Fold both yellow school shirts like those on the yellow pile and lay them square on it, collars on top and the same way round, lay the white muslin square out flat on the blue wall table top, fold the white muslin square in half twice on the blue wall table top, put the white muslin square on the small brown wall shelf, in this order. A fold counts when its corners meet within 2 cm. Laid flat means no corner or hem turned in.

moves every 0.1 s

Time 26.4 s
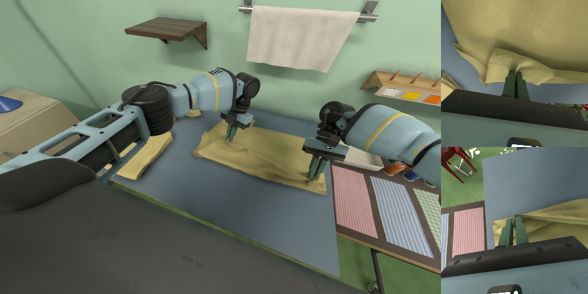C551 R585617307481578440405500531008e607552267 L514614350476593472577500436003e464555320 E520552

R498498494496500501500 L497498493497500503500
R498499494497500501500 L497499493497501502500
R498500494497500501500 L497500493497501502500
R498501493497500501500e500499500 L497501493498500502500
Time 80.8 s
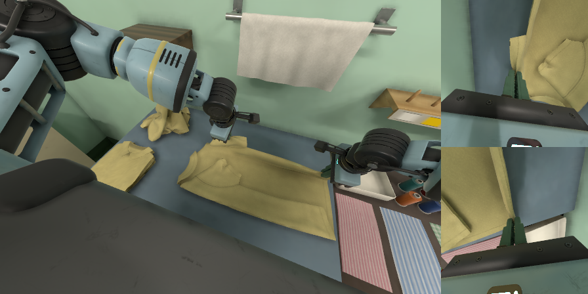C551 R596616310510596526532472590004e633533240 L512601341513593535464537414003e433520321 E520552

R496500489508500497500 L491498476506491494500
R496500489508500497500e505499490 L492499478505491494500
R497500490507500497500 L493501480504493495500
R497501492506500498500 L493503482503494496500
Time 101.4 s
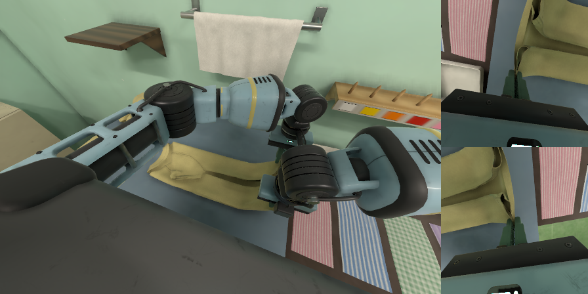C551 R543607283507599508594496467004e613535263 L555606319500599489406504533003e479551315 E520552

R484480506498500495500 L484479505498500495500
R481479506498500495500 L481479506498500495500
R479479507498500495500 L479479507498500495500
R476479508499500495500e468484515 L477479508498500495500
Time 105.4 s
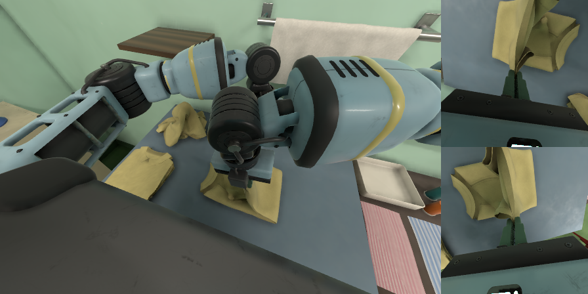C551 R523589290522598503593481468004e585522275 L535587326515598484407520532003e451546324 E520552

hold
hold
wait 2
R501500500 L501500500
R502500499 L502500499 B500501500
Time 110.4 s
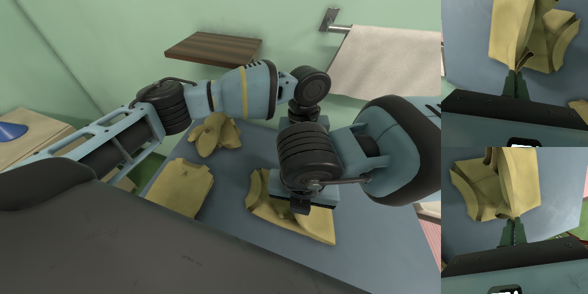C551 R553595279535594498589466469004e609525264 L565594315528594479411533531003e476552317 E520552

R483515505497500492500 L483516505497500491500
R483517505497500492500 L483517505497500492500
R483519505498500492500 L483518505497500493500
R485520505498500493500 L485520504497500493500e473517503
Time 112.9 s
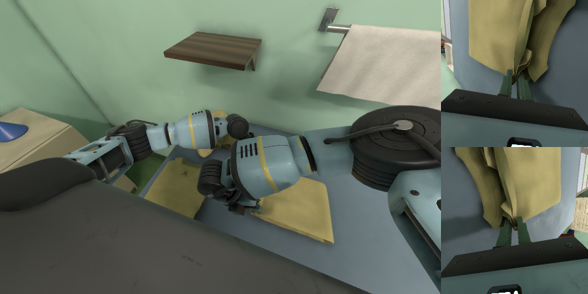C551 R536625284563576487572436475014e567543282 L549624320557576469428564525013e443580316 E520552

R499500500500500500507 L499500500500500500509
R499498500 L498499500
R498497501 L497497501500500500511
R494496502501500501500 L495496502500500502500
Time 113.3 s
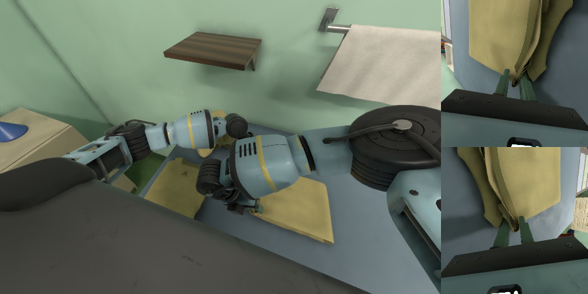C551 R535624284563576487572436475020e566543282 L548623320556576469427564525021e442580316 E520552

R491495503501500503500 L492494504501500503500
R488492504501500504500 L489492505502500504500
R487490505502500504504 L487490505502500504500
R488489504502500504500 L488489505501500504500
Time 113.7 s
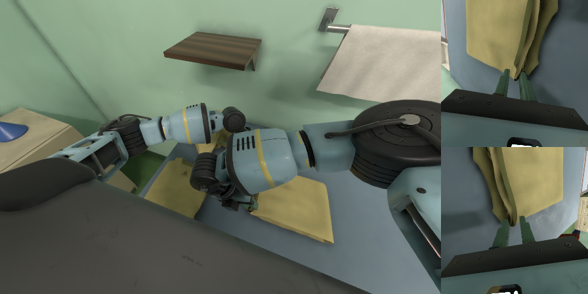C551 R530620286559580489576441473024e565541282 L543619322552580471424559527021e440576318 E520552

R490489503502500505505 L490489504501500505507
R494489502503500507500 L494488503503501507500e504483507
R497489500503500510504 L496489502504501510510e510480507
R498489500504500511500 L498489502504500511500e514481506
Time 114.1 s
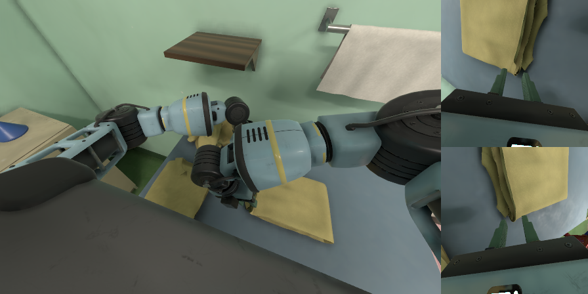C551 R528615286548587493582452471032e569537281 L540614323542587474417548529032e441570320 E520552

R498488500504500511504 L498489503504500511504
R497488500504500511500 L497488503504500511500
R497487500504500511504 L497487503504500511504
R497487499504500511500 L498486503504500511500
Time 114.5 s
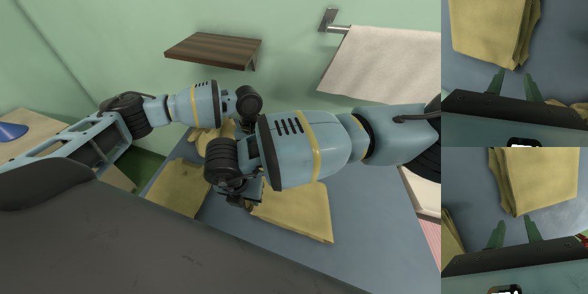C551 R526610286533594499589468468040e579533279 L539609324527594480411532531040e447562322 E520552

R497486499504500511504 L498485503504500512504
R497485499504500511500 L498485503504500512500
R498486499503500510500 L498486503503500510500
R499491499502500507500 L499491501502501506500
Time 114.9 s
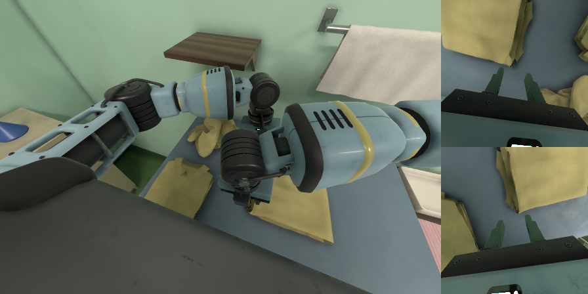C551 R525604286518598504593484467044e588530276 L538603326512598485407516532044e455555323 E520552

hold
hold
L500500501
R501502500500500500505 L501502500500500500504
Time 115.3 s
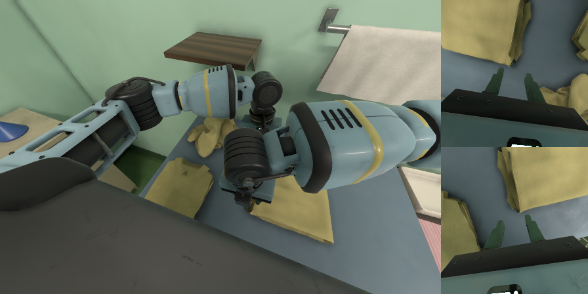C551 R525604286517598504593485467044e590530276 L538603326511598485407515533044e456554323 E520552

R506512499 L506511497
R511521499501500500505 L510522494500500501505
R512525498 L511525493499500502500
R511524499501500501504 L510523494499500501505
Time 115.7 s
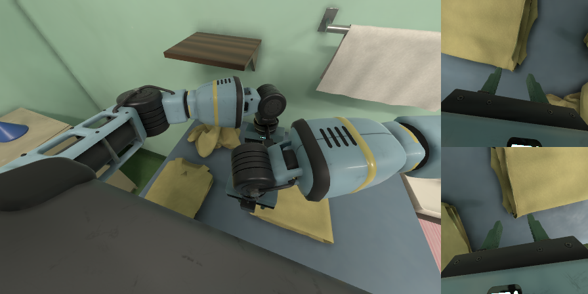C551 R529613285517598505593486467058e592534275 L542611323509598485407513533058e460558321 E520552

R508521499 L507521495500500501500e509507497
R506519499501499500500e503507499 L504519497500500501500e506505497
R503517500 L502517498
R501515501 L501516499
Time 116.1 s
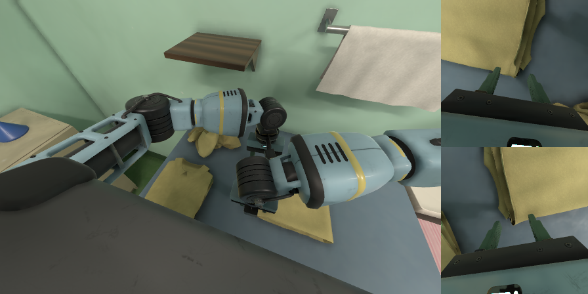C551 R532621285517598507594486467058e594538275 L544620322508598484406513533058e463561320 E520552

R500515500 L500516499
R500514500 L500513500
R500513500 L500512499
R500511501 L500511500
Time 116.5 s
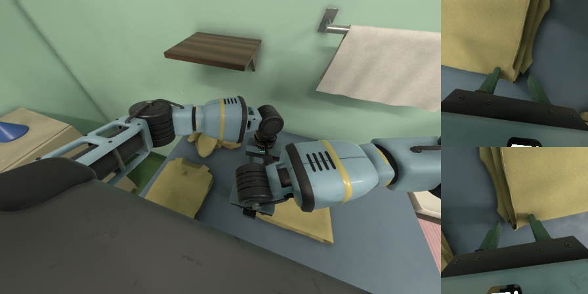C551 R532627285517598507594486467058e593543275 L544625322508598484406513533058e464565319 E520552

R500510500 L500510500
R500508500 L500508500
R500504500
L500501500
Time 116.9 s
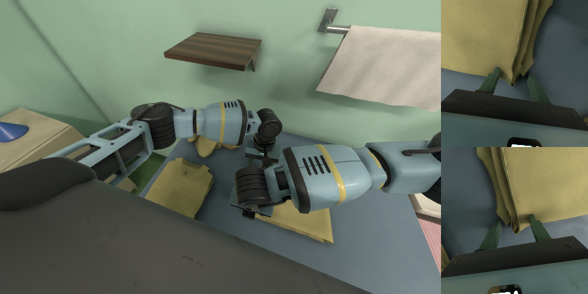C551 R532630285517598507594486467058e593545275 L544628322508598484406513533058e464566318 E520552

hold
L500501500
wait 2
R502501500500501501492 L501501499500500500492
R503502499500501501483 L502502499500500500483
R504502499500500500500 L503502499
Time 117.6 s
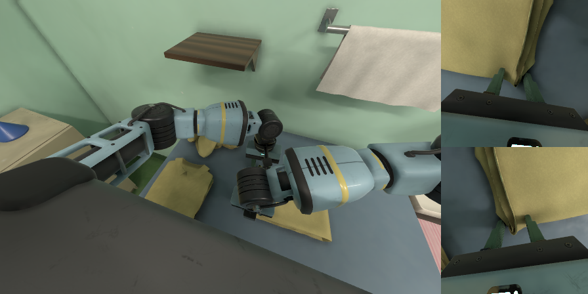C551 R533630285516598507593487467041e594545275 L545628322508598484406513533041e464566318 E520552

R503501499500500500490 L503501499500500500490
R503501499500500500500 L504501499500500500490
R503502499500500500490 L503501499500500500490
R504502499 L503501499500500500490
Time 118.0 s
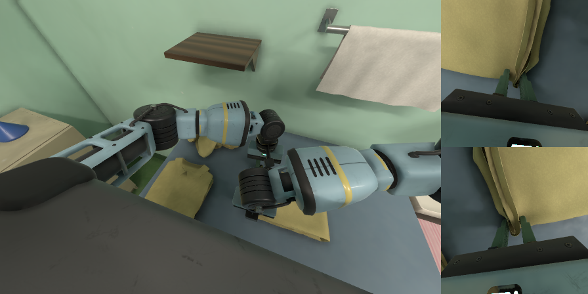C551 R534630285516598507593487467025e595545275 L546628321509598484407513533021e466567318 E520552

R504502499500500500490 L503502499500500501493
R504502499500500500490 L503502499
R503503499500500500492 L503502499500500500492
R503503499 L503502500500500500492
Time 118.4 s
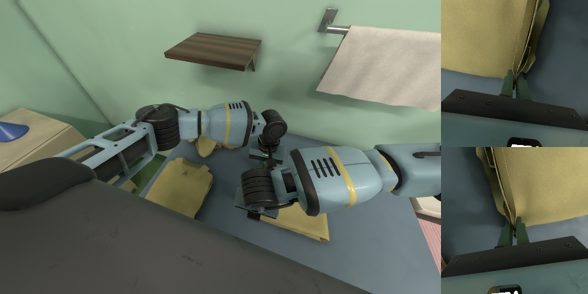C551 R535629284517598507593486467009e596545274 L548628321508598484407513533008e467566318 E520552

R503503499500500501495 L503503500
R503503499500500501495
hold
hold
hold
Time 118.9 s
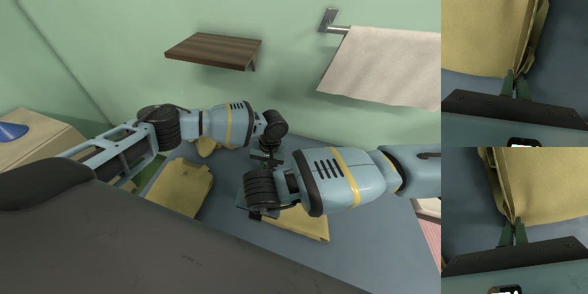C551 R536629284516598508594487467007e597545274 L548628321508598484407513533008e468566317 E520552

hold
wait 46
R501497499499500501500 L501496500501500501500
R501490499499500502500 L503490500502500502500
R501486499500500502500e507489497 L504485500502500502500
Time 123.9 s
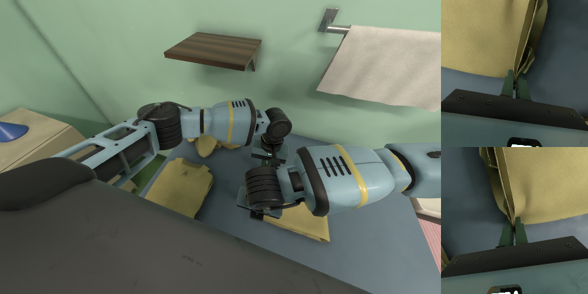C551 R536626284514599507594489467006e598543273 L549625320506599485406511533007e469565317 E520552

R500483500500500503500e508487496 L502483500502500502500
R500481500500500503500e509487495 L501481500502500502500
R500481500500500503500 L501481500501500503500
R501481500 L501481500501500503500e505486501
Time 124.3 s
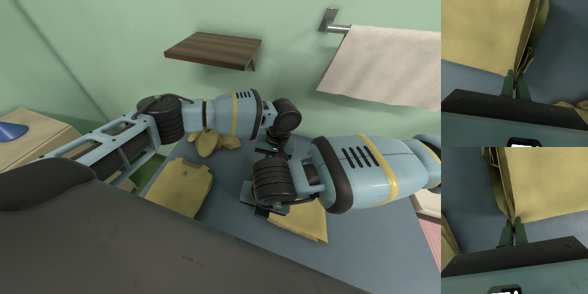C551 R536618284510599507594493467006e602538271 L549617320502599488406507534007e471560318 E520552

R501479500500500502500 L500480501501499502500e503484502
R500477500501498502500 L499477501501498502500
R501475500500496502500 L498475502501496502500
R503474501500496502500 L498474502501495501500
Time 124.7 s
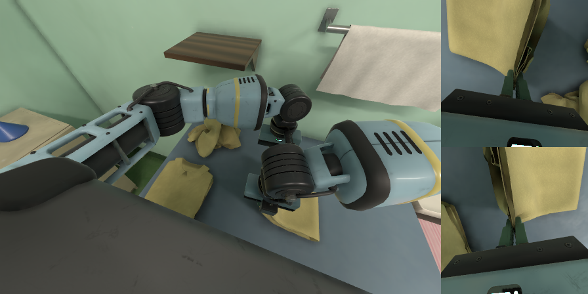C551 R536607284507599508596496471006e605532268 L549606321500599489404503529007e472554319 E520552

R503472502500496502500 L498472504500495501500
R503472501500495501500 L497472505500495502500
R504472501500495501500e509482490 L497471505500495502500
R504473502501495502500 L496473504501495502500
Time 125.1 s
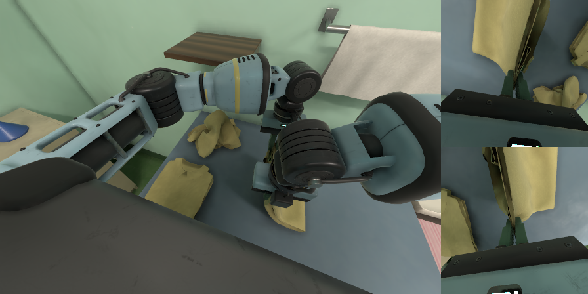C551 R538595285503599509597499477006e609525264 L547594323499599490402501522007e471547319 E520552

R504475502501494502500 L495475504501495502500
R504478502500492501500 L494478503500493502500
R504478503499491502500 L494478504500490502500
R504479503499490502500 L493479504500489503500
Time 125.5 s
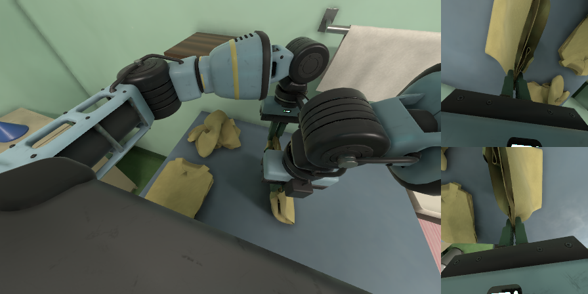C551 R540585286499600509599502490006e613521260 L545584324497599490400498510006e471542320 E520552

R505480503500489502500 L492479503500489503500e496485501
R506480503500489502500 L491480503500489502500
R506480504500489502500 L490481504499490502500
R505482505500489502500 L489482505499490502500e493484501
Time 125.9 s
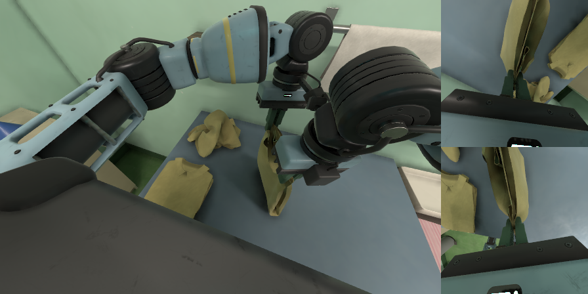C551 R542576287495599509600505507006e617519256 L540575325496599489400495494006e468536320 E520552

R506483505500489502500 L489483504500489503500e492480500
R506484505500489502500 L490484504500489503500e492482499
R506486504500489502500 L490486504500489502500e493490501
R505489505500489502500e505500495 L490488504500489502500e492492501
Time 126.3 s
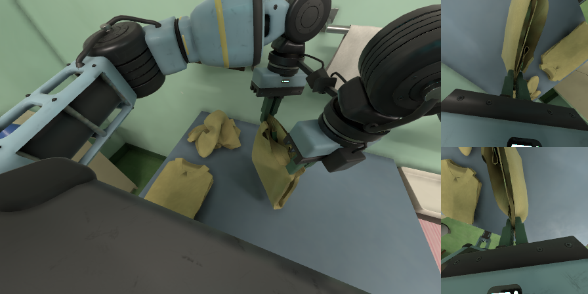C551 R545569289490599508597508523006e619518253 L536568327494599488403492477006e465528320 E520552

R504491505499489502500 L491491503499489503500e494489499
R504489506499488503500 L492489503499488502500e494485499
R504494505498487503500 L491494502498487503500e495492500
R504494506498487502500 L492494501498487503500e494495500
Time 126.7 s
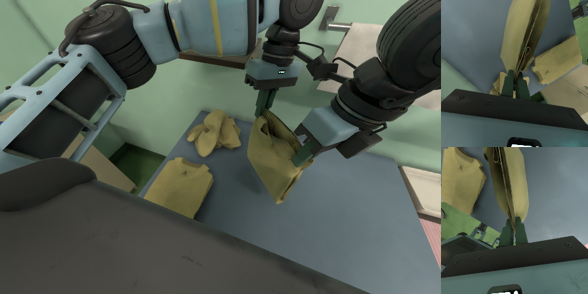C551 R546565292485599503591512540006e621520252 L532564328493599485409487459006e462525320 E520552

R504491507498487502500 L493490500498487502500
R504496506498487502500 L491496498497487503500
R504494507498486502500 L491494498498487502500
R504494507498486502500 L492494498498487502500
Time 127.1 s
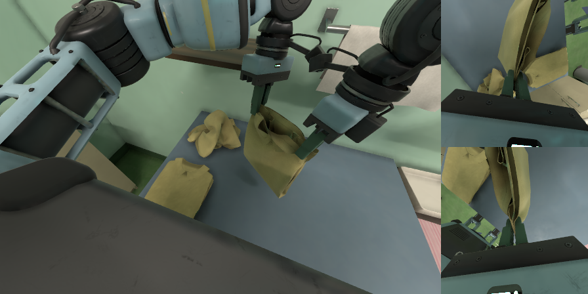C551 R548563295482598496580517558006e620522253 L528562327493598481420483443006e459523321 E520552

R504494507498487502500 L492494497498487502500
R504495508498487502500 L492495496498487503500
R504495508498487502500 L492495495498487503500
R505496508498486502500 L492495495498486502500
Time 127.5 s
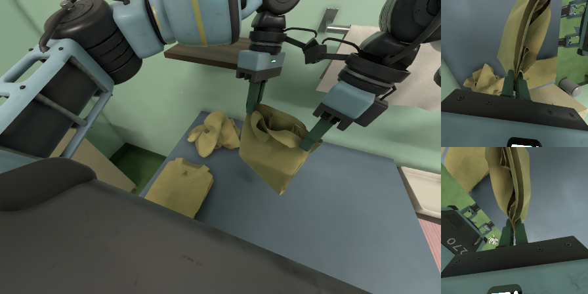C551 R550561298480597490566521572006e619524256 L525560326494597477434479428006e455523321 E520552

R505496509498486502500 L491495495498486502500e488496501
R504496509498487502500 L491496494497487503500e489495500
R504497509498487502500 L492497494497487502500
R505498509498487502500 L493499494498487502500
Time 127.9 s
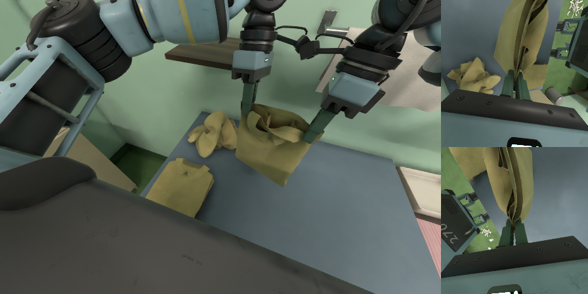C551 R553561303480596482550526583006e616526259 L521559323497596472450474417006e450522322 E520552

R505498510498487502500 L492498493498487503500
R505498510498486502500 L492498492498487503500
R504499509498487502500e492497506 L493499493498488502500
R502500506499493502500 L496499496498492501500e493499500
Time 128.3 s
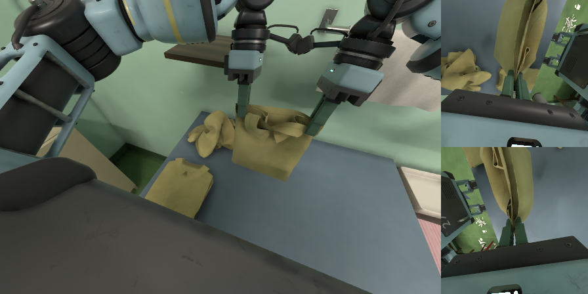C551 R554559306481595476533530590006e612525262 L518558320499595469467470410006e445521322 E520552

R501500502500498501500 L498499499e497496499
hold
hold
R500499500 L500500500
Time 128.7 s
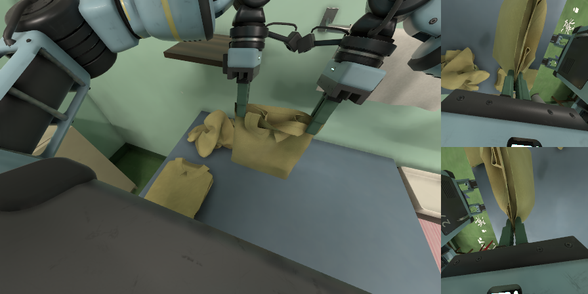C551 R554559307480595476532529590006e612525262 L518557320499595469469470410006e444520321 E520552

hold
hold
hold
hold
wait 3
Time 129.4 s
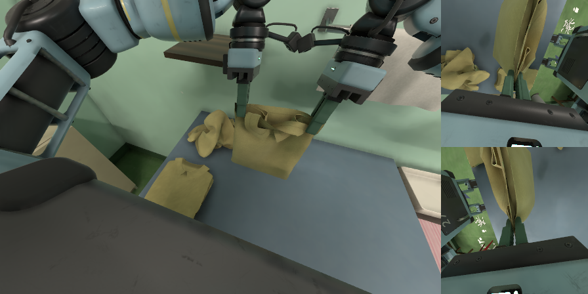C551 R554559307480595476532529590006e612525262 L518557320499595469468470410006e444520321 E520552

B499502500
B497507500
B495512500
B493517500
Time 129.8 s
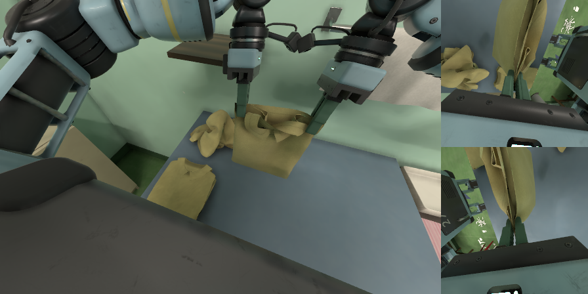C551 R554559307480595476532530590006e613525262 L518557320499595469468470410006e445520321 E520552

B491521501
B490525501
B489528500
B487531500
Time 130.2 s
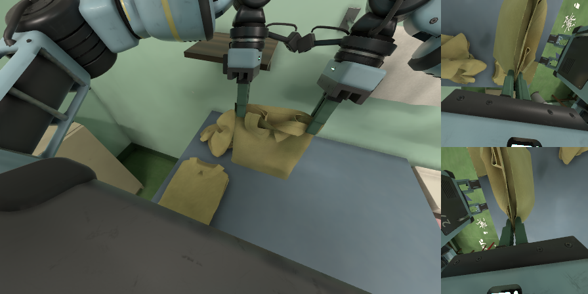C551 R554559307480595476532530590006e614525262 L518557320499595469468470410006e446520321 E520552

B486533500
B485535501
B485536501
B485537501
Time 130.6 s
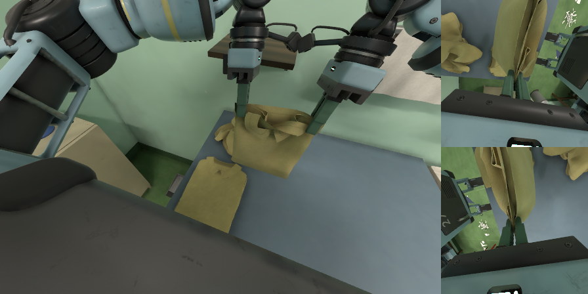C551 R554559307480595476532529590006e614525262 L518557320499595469468470410006e446520322 E520552

B485537500
B485536500
B486534501
B486532501
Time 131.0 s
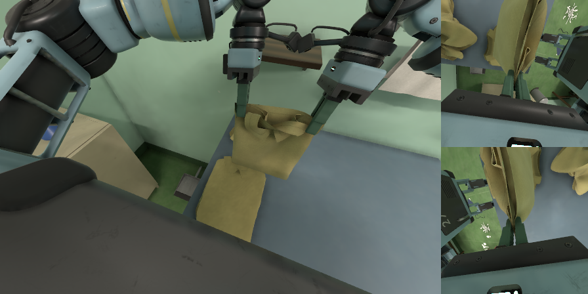C551 R554559307480595476532529590006e614525262 L518557320499595469468470410006e446520322 E520552

B487529500
B489526500
B491523500
B493519500
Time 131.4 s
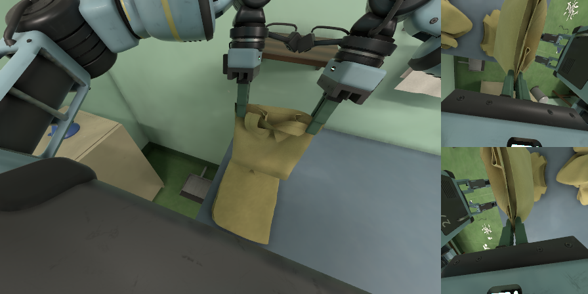C551 R554559307480595476532529590006e613525262 L518557320499595469468470410006e446520321 E520552

B494514500
B496509501
hold
hold
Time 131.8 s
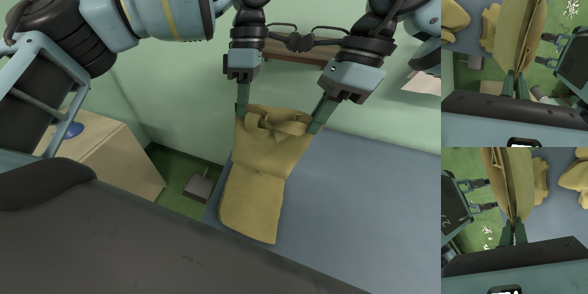C551 R555559307480595476532529590006e612525262 L518557320499595469468470410006e445520322 E520552

hold
hold
hold
hold
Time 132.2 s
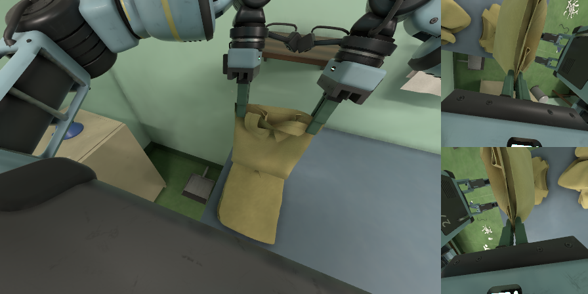C551 R554559307480595476532529590006e612525262 L518557320499595469468470410006e444520321 E520552

hold
hold
hold
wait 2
R496500489499500500500 L496500489499500500500
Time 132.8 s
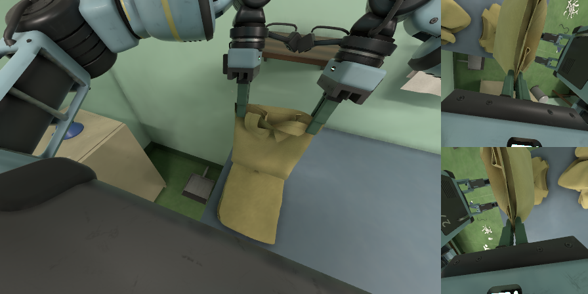C551 R554559306480595476532530590006e612525262 L518557319499595469468470410006e444520321 E520552

R492500478498500501500 L492500478498500501500
R490500474498500501500 L490500474498500501500
R491500474498500501500 L490500475
R491501476498500501500 L490500477498500501500e489498499
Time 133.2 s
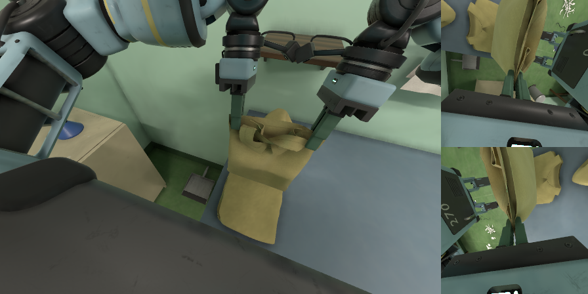C551 R550559295479594473532532589006e616525259 L514558308498594467469468411006e439521321 E520552

R491501477498500501500 L491500477497500501500e491498499
R492501477497500501500 L492501477e493498499
R492501478 L492501478498501500500
R492501479498499501500 L491501479497501501500
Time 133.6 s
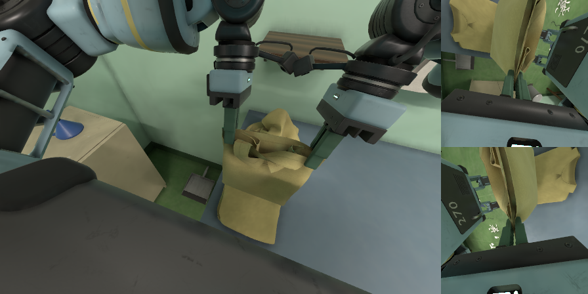C551 R546560285478593471532535588006e618526257 L510558299497593464468465412006e436520321 E520552

R492501479498499501500 L492501480
R493501479498500501500 L492501480498500501500
R493501479498500501500e503497496 L492501479
R492501479498500501500 L492501478498500501500
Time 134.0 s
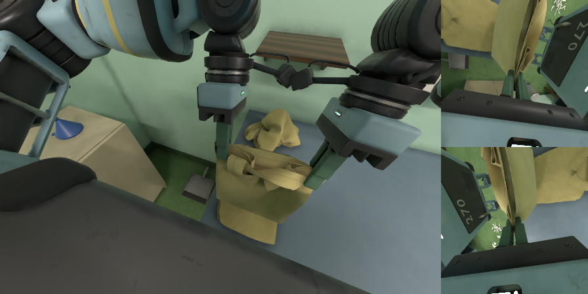C551 R543560276477592468531538587006e620525255 L506559289496592462469462413006e433520321 E520552

R492502478 L492501478e495498499
R492502478498500501500 L492501479498500500500e495496498
R492502479 L492502479498500500500
R493503480498500500500 L492502480498500501500
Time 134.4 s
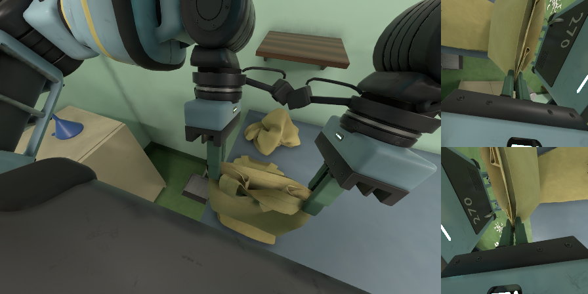C551 R539561266477591466531540586006e621525254 L503560280496591459469460414006e431520320 E520552

R493502482498500501500 L493502482498500501500
R494503485 L494503484498500501500
R496503487498500501500 L495503487
R497503490 L496503491498500501500
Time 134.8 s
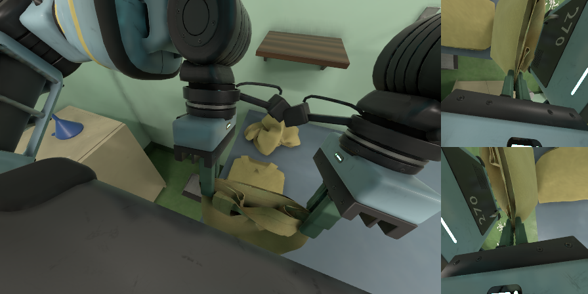C551 R537562260476590464531542585006e621526253 L501561274495590457469458415006e430520320 E520552

R498504494 L498504494
R499505498499499500500 L500505497
R500506501 L500506500
R500507502 L500507502
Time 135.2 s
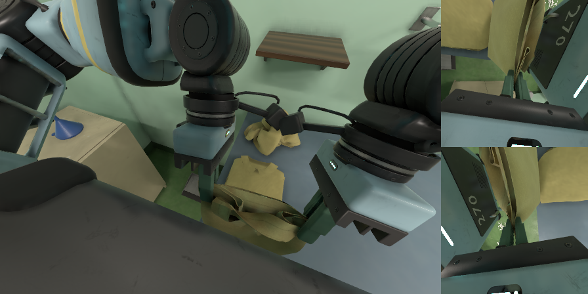C551 R537565259476590463530543585006e621527254 L500563273494590456470457415006e430522321 E520552

R501508503 L501509503e499503501
R502509504 L501510504e500501500
R502510505 L502509505e499503501
R502510506 L502509506
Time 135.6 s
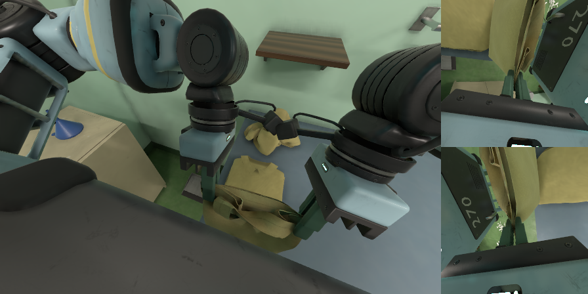C551 R537569261476590463530543585006e622529254 L501567274494590456470457415006e430523321 E520552

R503509507 L503509507
R504509510 L504510510
R504510512 L505511512
R505511513 L505511514
